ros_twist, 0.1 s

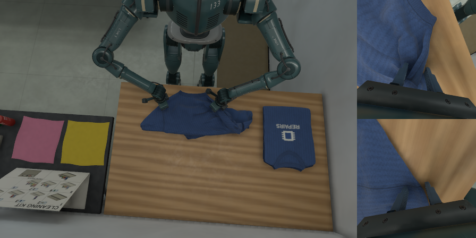R 377 -165 794, 1 0 -100, -86 -50 -1, 43. L 377 160 808, 0 -1 -100, -68 74 -1, 42. Base. Camera 731 -31 2018, -22 -2 -98, -7 100 -1

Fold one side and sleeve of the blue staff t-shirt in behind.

right_twist: {linear: {x: 0.001, y: -0.001, z: -0.005}, angular: {x: 0.00, y: 0.00, z: 0.00}}
right_gripper: {position: 0.044}
left_twist: {linear: {x: 0.000, y: 0.001, z: -0.006}, angular: {x: 0.00, y: 0.00, z: 0.00}}
left_gripper: {position: 0.042}
cmd_vel: {linear: {x: 0.000, y: 0.000}, angular: {z: 0.00}}
